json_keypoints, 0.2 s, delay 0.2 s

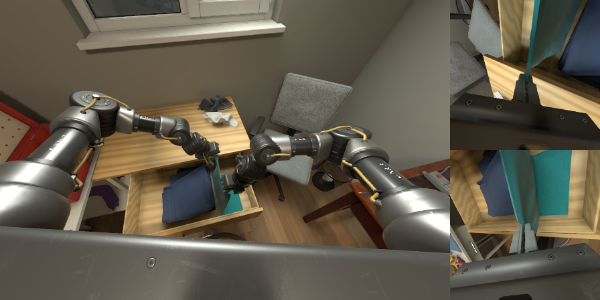R 363 10 260, -3 39 -92, 30 -87 -38, 4. L 554 74 242, 34 -36 -87, -14 89 -42, 3. Base. Head 3 54. Camera 123 5 893, 58 3 -81, 5 -100 0
{"right": {"points": [366.2, -37.4, 370.5, 359.1, 20.4, 264.9, 366.2, -0.6, 255.7]}, "left": {"points": [512.9, 116.9, 346.0, 552.3, 84.5, 236.8, 555.6, 63.9, 246.5]}, "base": [0.0, 0.0, 0.000], "head": [0.052, 0.948]}

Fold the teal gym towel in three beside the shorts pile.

{"right": {"points": [376.4, -67.4, 344.9, 367.9, -11.5, 238.3, 375.5, -34.4, 228.8]}, "left": {"points": [519.9, 84.6, 320.0, 562.3, 51.6, 212.2, 565.0, 33.2, 220.9]}, "head": [0.049, 0.950]}
